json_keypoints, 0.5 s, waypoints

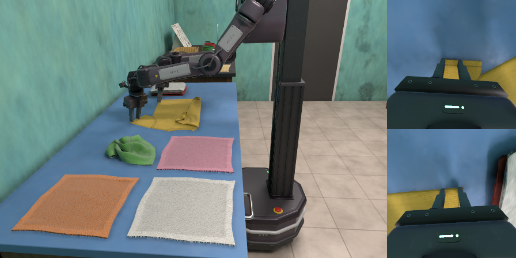R 576 -123 781, 18 1 -98, 6 -100 0, 31. L 639 164 779, 21 -13 -97, -53 -85 0, 30. Base. Camera 202 1423 1285, 11 -91 -41, -99 -10 -4
{"right": {"points": [554.8, -123.6, 898.8, 574.5, -97.1, 780.6, 577.4, -148.1, 780.7]}, "left": {"points": [614.1, 178.9, 895.2, 625.4, 142.3, 778.7, 652.1, 184.9, 778.7]}, "base": [0.0, 0.0, 0.000]}

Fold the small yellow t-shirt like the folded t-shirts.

{"right": {"points": [554.1, -123.5, 895.6, 574.0, -98.9, 777.5, 576.6, -145.9, 777.5]}, "left": {"points": [614.0, 178.2, 888.9, 625.2, 141.6, 772.5, 652.0, 184.1, 772.5]}, "base": [-0.1, 0.0, 0.000]}
